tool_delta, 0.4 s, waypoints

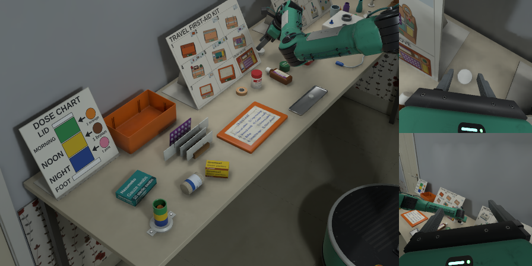R 651 838 1999, -99 7 10, 7 -33 94, 110. L 246 1269 2060, -53 83 18, 32 0 95, 58. Base. Camera 1319, -1 65 76, 100 1 0

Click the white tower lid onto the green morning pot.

R500500500500500500500 L487500528 B500500500
